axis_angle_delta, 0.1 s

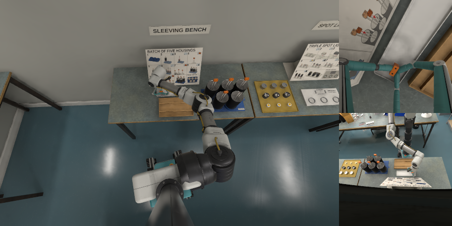R 658 -103 -14, 0 0 -100, -98 19 0, 9, tips 0 -14 165, 6 7 164, -6 7 163. Base. Camera 35 -19 1159, 35 -9 -93, -24 -97 0

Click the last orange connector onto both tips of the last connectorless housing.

position: -0.3 -0.3 1.0; rotation: -0.26 0.71 -0.66 0.1; gripper: 0.0; thumb: 0.0 1.6 -0.9; index: -1.4 -1.2 -1.0; middle: 1.2 -1.2 -0.9
base: 0.0 0.0 0.0
